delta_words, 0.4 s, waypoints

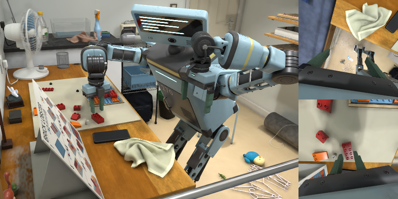R -206 578 1117, 0 100 1, 79 0 61, 33. L 179 418 885, 0 100 0, -55 0 83, 110. Base. Camera 645, 2 42 91, 100 -5 0

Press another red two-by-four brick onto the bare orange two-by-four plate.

R left 1 down 7 near 1 tipaway 0 L right 0 B500500500
